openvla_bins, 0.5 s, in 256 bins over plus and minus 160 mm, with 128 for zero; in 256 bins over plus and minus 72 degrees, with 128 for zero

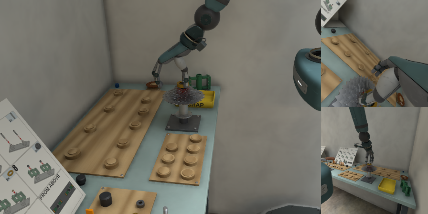R 34 -77 1025, 5 90 44, -98 -5 21, 69, tips 20 -2 124, 24 81 126, 7 82 126. Base. Camera 533, -5 -90 -44

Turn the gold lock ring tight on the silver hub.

133 117 152 128 135 131 127 125 137 127 128 128 128 128 128 128 128 128 128
